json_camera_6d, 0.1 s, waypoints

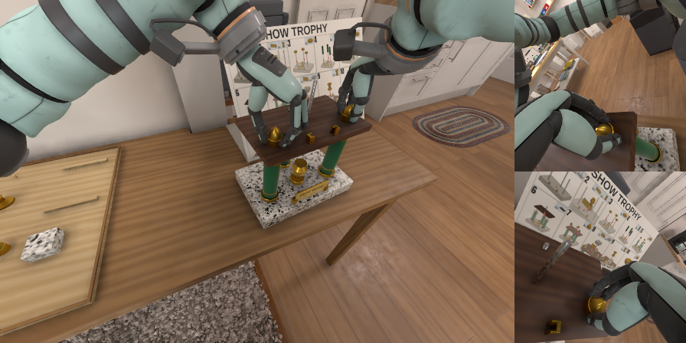R 160 -103 334, 0 67 74, 14 -73 66, 15, tips 6 24 103, 22 51 105, 4 54 105. L 27 -54 289, 0 67 74, -94 -24 22, 15, tips 20 -25 104, 20 -54 105, 5 -53 105. Base. Head 0 21. Camera 367, 0 -67 -74
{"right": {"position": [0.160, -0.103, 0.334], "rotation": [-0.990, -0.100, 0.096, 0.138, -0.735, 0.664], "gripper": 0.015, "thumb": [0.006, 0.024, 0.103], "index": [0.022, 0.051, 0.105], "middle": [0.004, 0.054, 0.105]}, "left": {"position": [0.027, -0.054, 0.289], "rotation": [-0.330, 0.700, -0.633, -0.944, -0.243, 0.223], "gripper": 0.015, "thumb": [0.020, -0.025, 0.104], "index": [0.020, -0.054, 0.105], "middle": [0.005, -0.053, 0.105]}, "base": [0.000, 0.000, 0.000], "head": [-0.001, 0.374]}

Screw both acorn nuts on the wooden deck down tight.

{"right": {"position": [0.162, -0.104, 0.334], "rotation": [-0.995, -0.073, 0.073, 0.104, -0.731, 0.674], "gripper": 0.016, "thumb": [0.006, 0.024, 0.103], "index": [0.022, 0.051, 0.105], "middle": [0.004, 0.055, 0.105]}, "left": {"position": [0.027, -0.055, 0.289], "rotation": [-0.297, 0.707, -0.641, -0.955, -0.219, 0.201], "gripper": 0.017, "thumb": [0.020, -0.025, 0.104], "index": [0.020, -0.055, 0.105], "middle": [0.005, -0.054, 0.105]}, "base": [0.000, -0.001, -0.001], "head": [0.008, 0.382]}
